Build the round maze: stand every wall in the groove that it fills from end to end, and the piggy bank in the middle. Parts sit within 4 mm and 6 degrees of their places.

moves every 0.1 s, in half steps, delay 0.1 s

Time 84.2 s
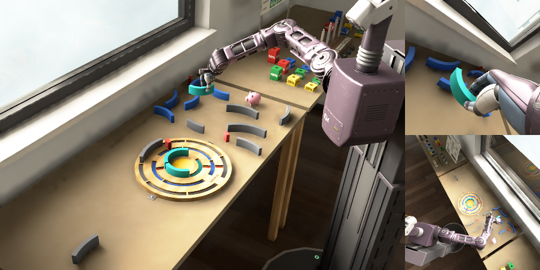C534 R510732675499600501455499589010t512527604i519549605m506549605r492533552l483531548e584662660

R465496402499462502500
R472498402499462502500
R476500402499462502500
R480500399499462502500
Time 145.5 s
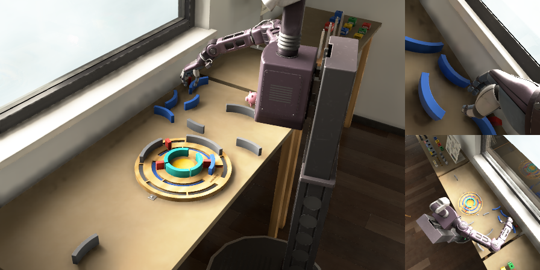C534 R497743713500600499403500525029t512519605i520560606m505560606r492534555l482533550e577672688

R514506587502538500500
R513510581502534498500
R511516561502526500500
R507522537502518500500
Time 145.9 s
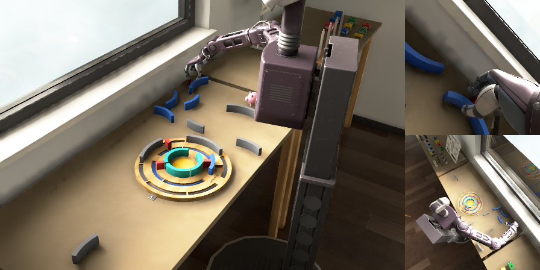C534 R500745729500600500412501547029t512519605i520560606m505560606r492534555l482533550e572674687

R503516518
R501508506
R500502500500502500500
hold
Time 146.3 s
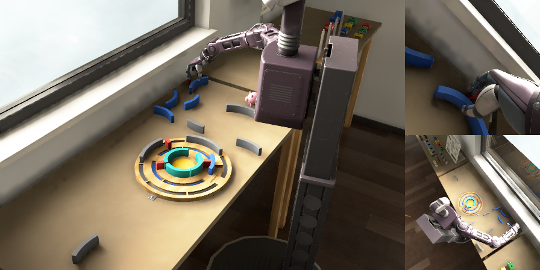C534 R500748732500600500414501551029t512519605i520560606m505560606r492534555l482533550e570676687

hold
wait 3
R499496496
hold
hold
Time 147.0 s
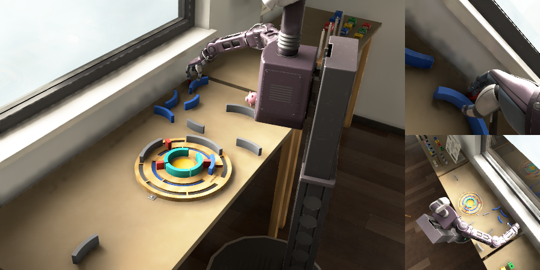C534 R500748732500600500414501551029t512519605i520560606m505560606r492534555l482533550e570676687

hold
R501518496502500500500t500507500i500494500m500494500
R501534496
R499530496t500506500i500494500m500494500
R500516498t500506500i500494500m500494500
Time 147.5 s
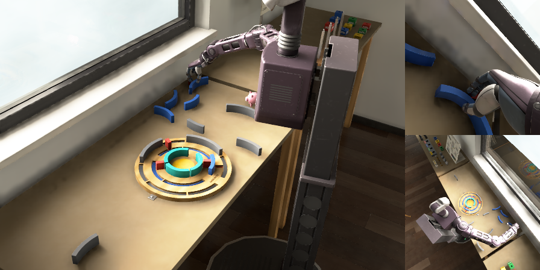C534 R500752732501600500414500551018t512524605i520555606m505555606r492534555l482533550e569678686

Rt500506500i500494500m500494500
R502502498t500506500i500493500m500494500
R502500498t501504499i500497499m500498499
Rt501511496i499495498m500496498r500500499l500500499
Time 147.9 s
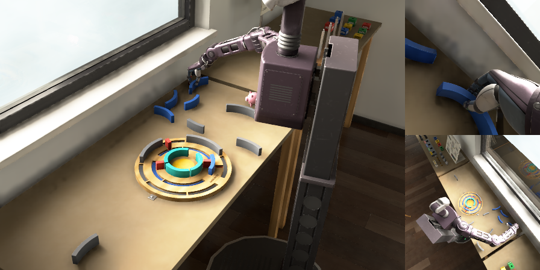C534 R500754732500600500414500551011t512527606i520550607m506550606r492534555l482533550e568679686

Rt502517494i499494497m499494497r500500497l500500498
Rt502518493i498493497m499493496l501500498
Rt502516494i498492497l501501498
Rr500500499l502499500
